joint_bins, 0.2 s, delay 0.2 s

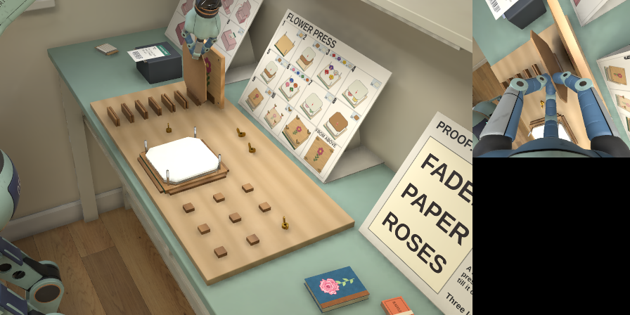R joints -11 40 73 25 61 50, 572 211 981, -6 39 -92, 61 -71 -34, 1, tips 0 -8 146, 9 6 147, -6 3 146. Torso joints 283. Base. Camera 161 -1090 1632, 31 75 -59, 93 -36 3

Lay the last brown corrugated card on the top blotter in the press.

141 126 122 127 141 119 0 128 128 128 128 128 128 128 128 128 128 128 128 128
